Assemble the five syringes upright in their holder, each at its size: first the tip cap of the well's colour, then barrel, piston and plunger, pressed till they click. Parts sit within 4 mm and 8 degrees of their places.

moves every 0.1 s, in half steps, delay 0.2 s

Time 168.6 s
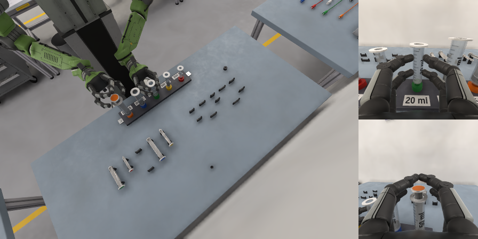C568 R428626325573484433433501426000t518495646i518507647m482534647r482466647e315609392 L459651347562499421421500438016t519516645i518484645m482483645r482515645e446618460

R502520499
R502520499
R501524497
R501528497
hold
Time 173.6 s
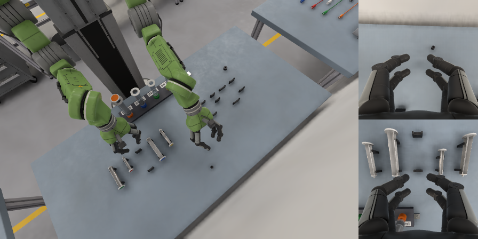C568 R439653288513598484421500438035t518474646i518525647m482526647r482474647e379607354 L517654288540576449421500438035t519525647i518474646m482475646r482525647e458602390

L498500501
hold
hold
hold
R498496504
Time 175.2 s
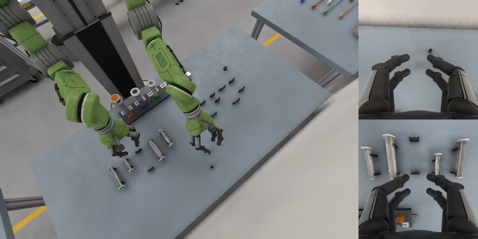C568 R438652283513598483421499438035t518474646i518525647m482526647r482474647e378607346 L517654282539576448421499438035t519525647i518474646m482475646r482525647e458602382

B516487500
hold
hold
hold
hold
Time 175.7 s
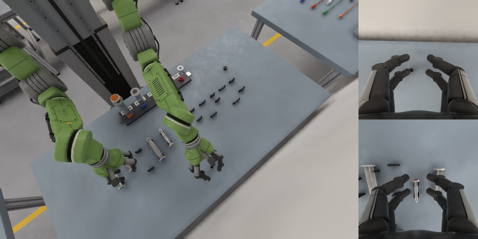C568 R437654262513598485421501438035t518474646i518525647m482526647r482474647e377607331 L515657262540577450421501438035t519525647i518474646m482475646r482525647e457603367

hold
hold
hold
hold
hold
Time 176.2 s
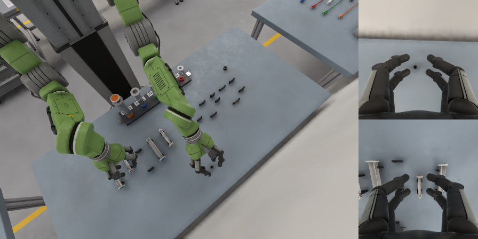C568 R438653265513598484421500438035t518474646i518525647m482526647r482474647e378607331 L516656265539577449421500438035t519525647i518474646m482475646r482525647e458602366

Lt500501500
Lt500504501i500497501m500496501r500504501
Lt500516504i500484504m500484504r500516504
Lt500533503i500468503m500469503r500532503
Lt500538500i500463500m500464500r500540499
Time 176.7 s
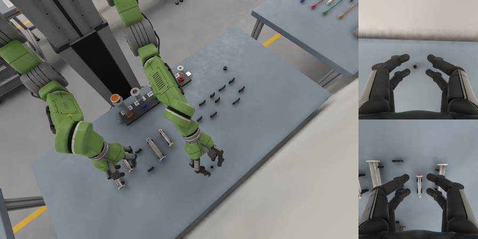C568 R437653266513598483421500438035t518474646i518525647m482526647r482474647e378607331 L516655266540576449421500438036t519526647i518474646m482474646r482526647e458602367

Lt500529496i500467496m500467496r500533496
Lt500516496
Lt499509498m500490498
hold
hold
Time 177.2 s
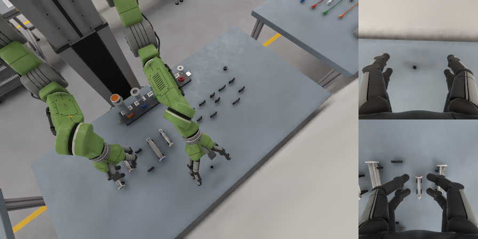C568 R438653265513598484421500438035t518474646i518525647m482526647r482474647e378607331 L516655265540577449421500438122t519569648i518431648m482432648r482570648e458602367

L502500499t500498500i500501500m500501500r500499500
R500498500 L509502495t500492500i500506500m500506500r500494500
R501496497 L516504492t500487500i500512500m500512500r500489500
R502498496 L520506490t500489500i500511500m500511500r500489500
R503498498 L520506490t500491500i500511500m500511500r500489500
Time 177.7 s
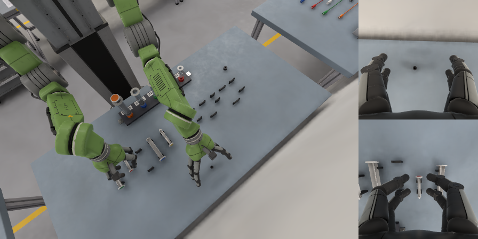C568 R438653265513598484421500438035t518474646i518525647m482526647r482474647e378607331 L516655265540576449421500438126t518574647i518427647m482427647r482573647e458601366

R502498499 L516506492t500494500i500511500m500511500r500489500
R500500500 L511504495500500500500t500495500i500511500m500511500r500489500
L504502500t500495500i500511500m500511500r500489500
R498498501 L503498501t500493499i500511496m500511497r500489497
Lt500492499i500511492m500511493r500489493
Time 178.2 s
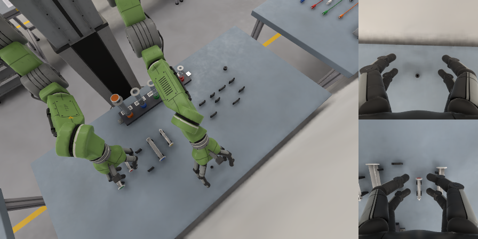C568 R438653264513598484421500438035t518474646i518525647m482526647r482474647e378607330 L521657262539577449421500438096t518558647i518445647m482445647r482555647e462597362

Lt500492499i500512486m500512487r500488487
Lt500491497i500512488m500512487r500488487
Lt500491493i500511492m500511491r500489491
Lt500491490i500504497m500508496r500491496
Lt500489488i500503499m500502499r500498499
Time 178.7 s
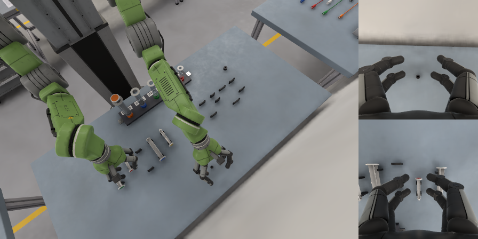C568 R438653264513598484421500438035t518474646i518525647m482526647r482474647e378607330 L522658261539577449421500438066t518547646i518465636m482465637r482536637e462597361

Lt500489491i500503499m500503499r500497499
Lt500491495
Lt500498501
Lt500502503i500508497m500509497r500491497
Lt500506501i500501500m500501500r500500501
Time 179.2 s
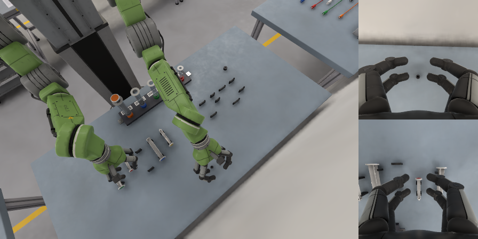C568 R438653264513598484421500438035t518474646i518525647m482526647r482474647e378607330 L522658261539577449421500438038t518528631i518474630m482474631r482526630e462597361

R499502503t500502501i500497500m500496500r500504500 L498500504t500497498i500502501m500501501r500499501
R498518504t500505501i500494500m500494500r500506500 L498516504t500498497i500503501m500503501r500497501
R496532505t500505500m500494500 L498532504i500504501m500504501r500495500
R495536503t500507500i500494500m500494500r500506500 L498536504t500497499i500505500m500505500r500495500
R497530502t500507500i500494500m500494500r500506500 L498528501t500493500i500505500m500505500r500495500
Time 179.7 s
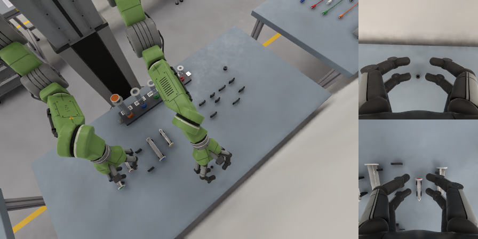C568 R438655264513598484422500438031t518476647i518523647m482523647r482477647e378607330 L522659261540577449421500438034t518528631i518478630m482478630r482522631e462597361

R498520501t500506500i500494500m500494500r500506500 L498518501t500493500i500505500m500505500r500495500
R499510503t500506500i500494500m500494500r500506500 L499510503t500494500i500505500m500505500r500495500
R499504503t500506500i500494500m500494500r500506500 Lt500495500i500505500m500505500r500495500
Rt500506500i500494500m500494500r500506500 L498498504t500495500i500505500m500505500r500495500
Rt500506499i500494499m500493499r500506499 Lt500495500i500505500m500501500r500499500
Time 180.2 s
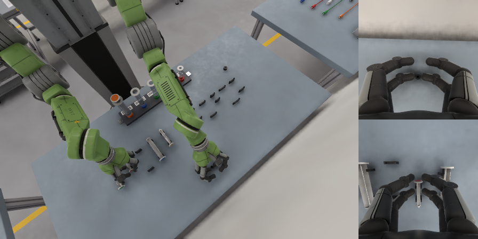C568 R438662264513598484421500438012t518486647i518514647m482514647r482485647e377609331 L522666261539577449421500438019t518520631i518485630m482486631r482514630e463596359

Rt500506499i500494499m500493499r500506499 Lt500495500i500505500m500500499r500501500
Rt500503498i500496498m500493497r500506497 Lt500495500i500505500
R498498501500502500500t500509495i500486493m500483491r500517492 Lt500495500i500505500
Rt500504498i500494497m500491496r500509496 Lt500495500
Rt500502500i500497499m500494498r500506498 Lt500496500
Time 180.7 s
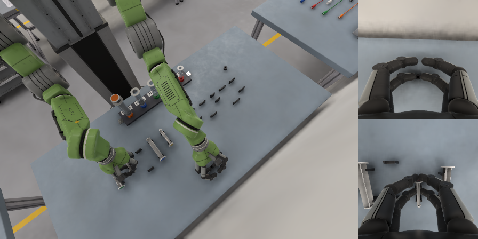C568 R438662264513598484421500438000t518494647i518508647m482510648r482490647e377609331 L522667261539577449421500438004t518513631i518493631m482487631r482513631e463596359

Rm500494498 Lt500496500
Rt500502499 Lt500495499
Lt500499498i500504498m500503499r500496498
hold
Lt500499498i500506497m500504499r500495498
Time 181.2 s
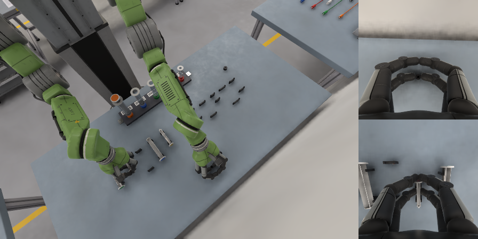C568 R438662264513598484421500439000t518494647i518507646m482510647r482490647e377609331 L522667261539577449421500438000t518507631i518494631m482487630r482514631e463596359

hold
Li500504498
hold
Li500503498
Lt500498499
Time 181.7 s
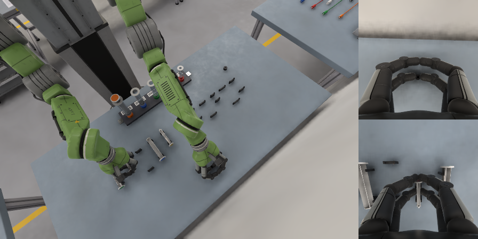C568 R438662264513598484421500439000t518494646i518507646m482510647r482490647e377609331 L522667261539577449421500438000t518508631i518496631m482488631r482511630e463596359

hold
hold
R501498502
hold
Lt500499499
R500500500 Li500502498
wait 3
